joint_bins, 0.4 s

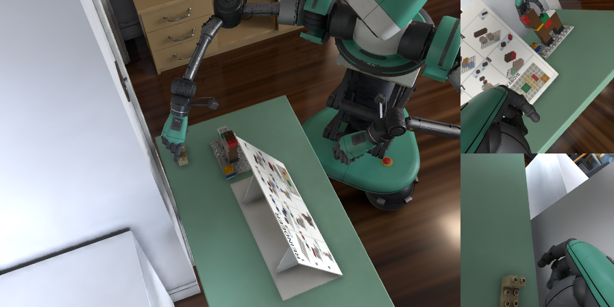R joints 120 71 -108 79 91 -46 -8, 657 -461 69, 4 -15 -99, 97 26 0, 53, tips 15 1 124, 15 93 126, 6 43 74, -10 40 66, -21 39 60. L joints 87 52 -61 123 81 -68 8, 486 56 123, 0 -4 -100, -52 85 -3, 30, tips 15 -16 124, 15 -77 125, 7 -44 74, -10 -40 66, -22 -39 59. Torso joints 105. Base. Camera 1369 249 1546, -44 -31 -84, -47 88 -8

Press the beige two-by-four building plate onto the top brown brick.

114 117 138 84 212 105 16 139 128 128 128 128 128 128 128 128 128 128 128 128 128 128 128 128 128 128 128 128 128 128 78 128 128 128 128 128 128 128 128 128 128 128 128 128 128 128 127 128 128 128
